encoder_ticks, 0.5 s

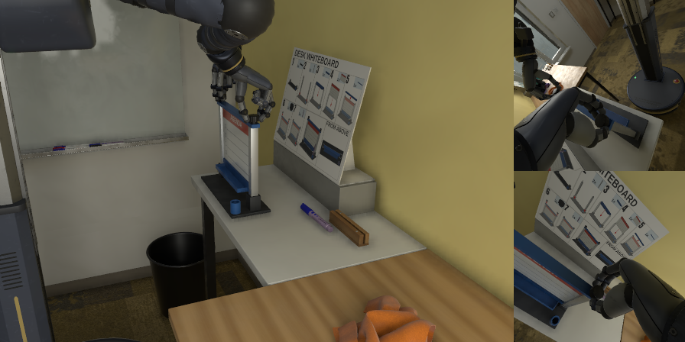R joints 71 37 -101 118 28 -76 92, 478 -93 263, 0 1 -100, 100 3 0, 20, tips 14 29 124, 24 64 126, 6 64 125, -10 42 56, -22 42 51. L joints 73 39 -93 78 118 -76 -97, 489 164 263, 0 0 -100, 61 79 0, 21, tips 15 -30 124, 24 -66 125, 6 -66 125, -10 -42 56, -22 -42 51. Torso joints 924. Camera 18 -1165 571, 37 85 -36, 92 -40 0
2858,2474,895,3390,2363,1188,3095,20,14,29,124,24,64,126,6,64,125,-10,42,56,-22,42,51,2878,2495,995,2940,3389,1188,941,21,15,-30,124,24,-66,125,6,-66,125,-10,-42,56,-22,-42,51,924

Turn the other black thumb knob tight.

2772,2312,1011,3267,2435,804,3475,5,16,44,121,23,57,124,6,58,123,-11,43,56,-21,42,52,2893,2411,981,2857,3362,1039,750,6,16,-43,121,23,-60,124,6,-60,123,-11,-42,56,-22,-42,51,925
